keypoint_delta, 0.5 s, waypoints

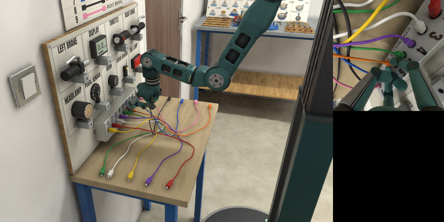R -138 612 1089, -58 80 17, -77 -60 22, 21, tips 0 29 104, 11 6 152, -13 7 153. Base. Camera 1511, 0 50 87, 100 0 0

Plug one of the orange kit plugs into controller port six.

R485492507504500496525522489i487493492m513493492 B500500500
